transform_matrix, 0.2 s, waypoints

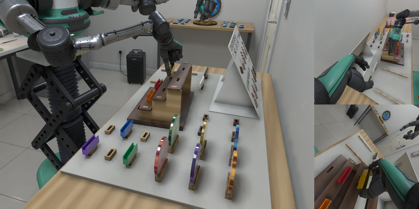R 522 77 159, 20 5 -98, -24 97 0, 43, tips 15 7 124, 15 86 125, 6 45 63, -10 42 56, -22 42 51. L 501 430 315, -22 -31 -92, -82 57 0, 40, tips 15 -19 125, 23 -74 125, 6 -74 125, -10 -40 66, -22 -39 59. Base. Camera 929 -804 501, -42 78 -46, 88 47 1
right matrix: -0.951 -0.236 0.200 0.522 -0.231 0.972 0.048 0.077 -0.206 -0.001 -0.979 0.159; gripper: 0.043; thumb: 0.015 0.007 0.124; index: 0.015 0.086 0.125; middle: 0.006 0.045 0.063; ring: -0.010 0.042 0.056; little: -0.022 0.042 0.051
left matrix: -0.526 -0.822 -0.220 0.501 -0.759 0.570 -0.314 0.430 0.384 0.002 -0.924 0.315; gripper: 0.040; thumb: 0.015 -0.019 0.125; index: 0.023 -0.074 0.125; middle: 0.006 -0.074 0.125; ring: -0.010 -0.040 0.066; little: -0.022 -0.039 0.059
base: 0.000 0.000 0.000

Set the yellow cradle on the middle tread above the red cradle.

right matrix: -0.949 -0.235 0.208 0.522 -0.230 0.972 0.052 0.077 -0.214 0.002 -0.977 0.158; gripper: 0.028; thumb: 0.016 0.028 0.123; index: 0.017 0.065 0.123; ring: -0.010 0.042 0.057
left matrix: -0.526 -0.822 -0.220 0.501 -0.759 0.570 -0.314 0.429 0.383 0.002 -0.924 0.315; ring: -0.010 -0.041 0.066
